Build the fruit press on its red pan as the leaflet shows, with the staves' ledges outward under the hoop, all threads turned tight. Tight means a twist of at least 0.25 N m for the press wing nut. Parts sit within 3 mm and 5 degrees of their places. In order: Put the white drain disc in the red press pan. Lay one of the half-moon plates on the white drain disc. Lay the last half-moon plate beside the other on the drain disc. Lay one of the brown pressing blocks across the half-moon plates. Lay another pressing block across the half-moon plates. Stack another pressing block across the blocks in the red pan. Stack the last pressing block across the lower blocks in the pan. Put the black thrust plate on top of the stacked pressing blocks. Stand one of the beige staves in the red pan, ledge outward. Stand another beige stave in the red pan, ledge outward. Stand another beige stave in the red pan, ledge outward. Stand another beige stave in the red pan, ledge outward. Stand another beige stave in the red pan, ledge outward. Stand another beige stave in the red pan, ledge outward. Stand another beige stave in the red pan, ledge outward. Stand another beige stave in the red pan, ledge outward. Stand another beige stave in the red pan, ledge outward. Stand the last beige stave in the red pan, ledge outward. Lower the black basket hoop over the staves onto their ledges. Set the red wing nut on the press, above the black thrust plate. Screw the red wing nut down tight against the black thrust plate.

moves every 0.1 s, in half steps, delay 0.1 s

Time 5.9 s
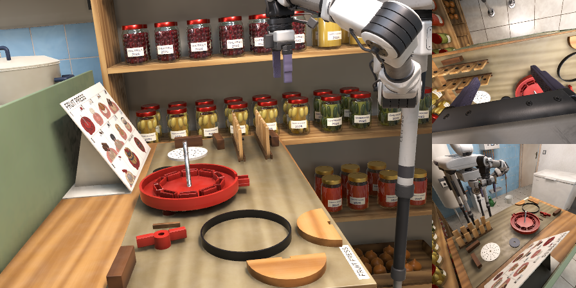C515 R542542544500600500508500400110e586512469

hold
B502503499
B508509497
B515518494
B522527491
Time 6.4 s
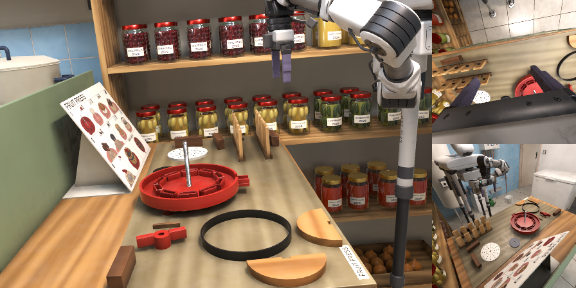C515 R540542542500600500507500400110e583512466

B527533489
B530536488
B530537487
B528534488
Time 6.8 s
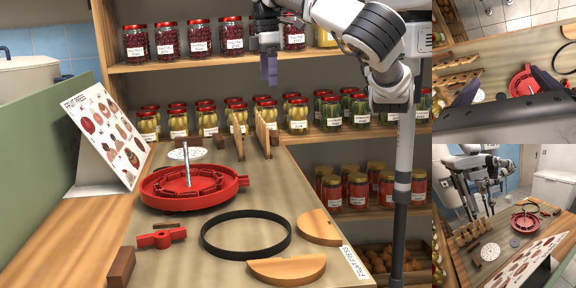C515 R529543531500600500504500400110e569512454

B523529490
B517521493
B510513495
hold
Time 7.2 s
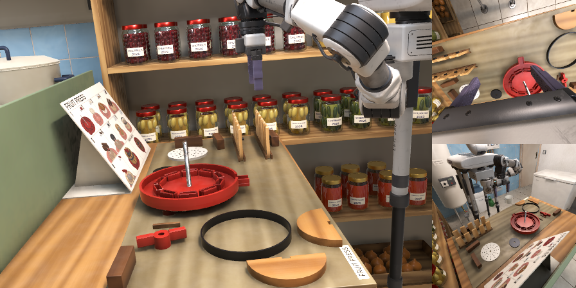C515 R521543524500600500501500400110e560512447

hold
hold
hold
hold
